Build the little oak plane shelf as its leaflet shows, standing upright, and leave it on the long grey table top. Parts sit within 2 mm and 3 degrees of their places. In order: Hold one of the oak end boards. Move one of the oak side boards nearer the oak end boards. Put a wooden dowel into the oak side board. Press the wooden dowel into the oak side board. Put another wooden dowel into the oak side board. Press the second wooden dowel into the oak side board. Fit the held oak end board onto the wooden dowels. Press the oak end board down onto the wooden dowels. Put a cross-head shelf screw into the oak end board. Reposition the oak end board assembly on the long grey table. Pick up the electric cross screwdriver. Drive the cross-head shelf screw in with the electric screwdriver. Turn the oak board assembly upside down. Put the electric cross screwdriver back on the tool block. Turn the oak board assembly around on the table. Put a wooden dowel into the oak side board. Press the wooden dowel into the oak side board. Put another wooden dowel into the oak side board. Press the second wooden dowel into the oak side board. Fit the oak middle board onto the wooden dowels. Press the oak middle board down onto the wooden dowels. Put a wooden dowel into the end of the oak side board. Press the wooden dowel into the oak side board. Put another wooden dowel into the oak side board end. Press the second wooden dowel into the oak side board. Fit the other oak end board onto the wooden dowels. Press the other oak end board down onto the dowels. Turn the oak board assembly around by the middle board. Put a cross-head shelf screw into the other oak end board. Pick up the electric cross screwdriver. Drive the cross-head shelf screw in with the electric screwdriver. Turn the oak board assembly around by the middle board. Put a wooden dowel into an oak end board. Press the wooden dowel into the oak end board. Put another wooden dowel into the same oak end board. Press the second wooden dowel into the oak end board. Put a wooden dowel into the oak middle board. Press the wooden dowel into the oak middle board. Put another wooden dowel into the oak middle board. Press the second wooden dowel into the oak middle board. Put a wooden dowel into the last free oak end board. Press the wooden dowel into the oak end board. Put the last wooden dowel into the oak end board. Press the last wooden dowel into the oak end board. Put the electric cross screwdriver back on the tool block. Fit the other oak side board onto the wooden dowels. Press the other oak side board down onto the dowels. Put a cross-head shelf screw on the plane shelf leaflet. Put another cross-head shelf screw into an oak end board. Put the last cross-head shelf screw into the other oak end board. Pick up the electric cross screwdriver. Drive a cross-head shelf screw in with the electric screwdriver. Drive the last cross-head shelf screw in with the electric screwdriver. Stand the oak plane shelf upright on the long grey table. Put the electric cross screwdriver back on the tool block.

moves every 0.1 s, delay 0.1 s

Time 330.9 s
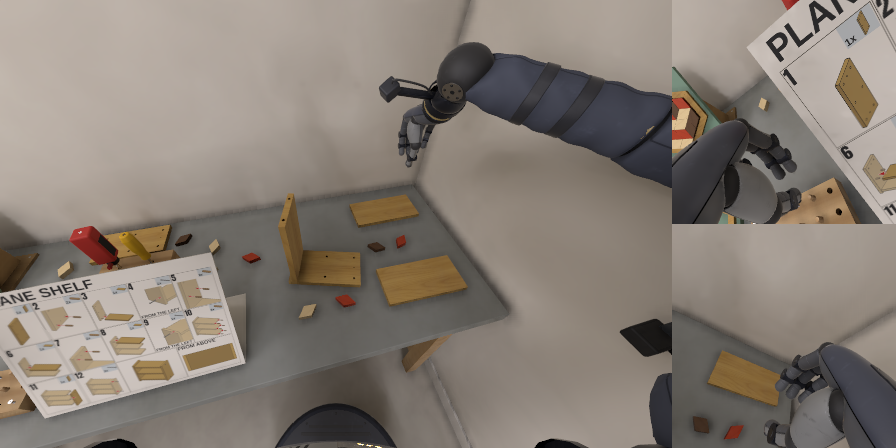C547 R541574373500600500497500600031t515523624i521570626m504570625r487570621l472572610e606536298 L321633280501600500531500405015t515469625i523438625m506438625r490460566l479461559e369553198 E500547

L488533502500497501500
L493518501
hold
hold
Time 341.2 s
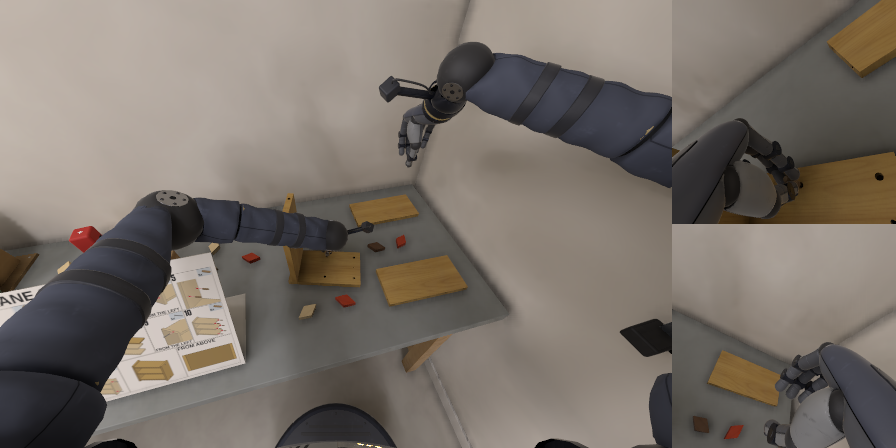C547 R541574373500600500497500600031t515523624i521570626m504570625r487570621l472572610e605536298 L492655364500600500533500406000t515461624i523448626m506445625r490459563l478461557e434568314 E500547

L500503499
hold
L499501500
L499502501
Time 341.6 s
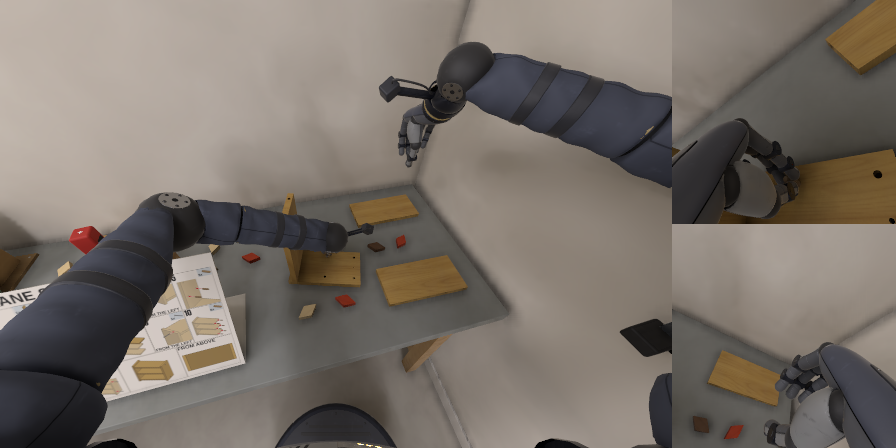C547 R541574373500600500497500600031t515523624i521570626m504570625r487570621l472572610e605536298 L492656364500600500533500406000t515461624i523448626m506445625r490459563l478461557e434569314 E500547

L500502500
hold
L500501500
hold
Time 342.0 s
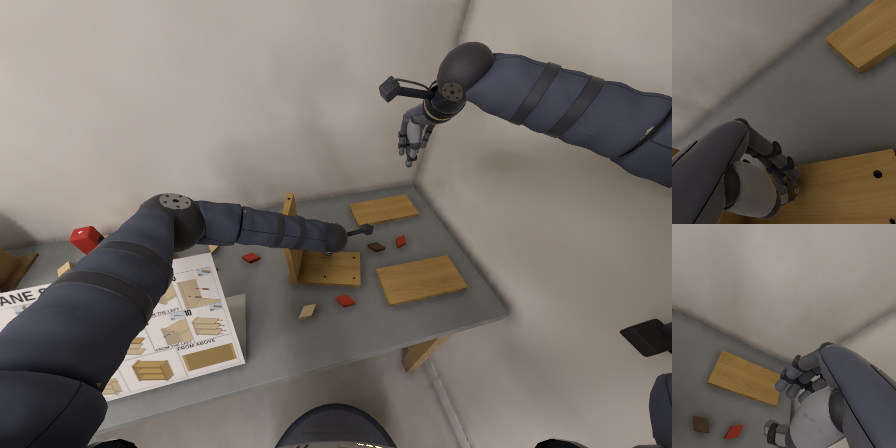C547 R541574373500600500497500600031t515523624i521570626m504570625r487570621l472572610e605536298 L492657364500600500533500406000t515461624i523448626m506445625r490459563l478461557e435569314 E500547

hold
Lt500499500
Li500501500
Lt500501500i500499500m500499500
Lt500502500i500497500m500497500
Lt500504500i500496500m500496500
Lt500505500i500495500m500495500
Lt500505500i500492500r500500501l500500501
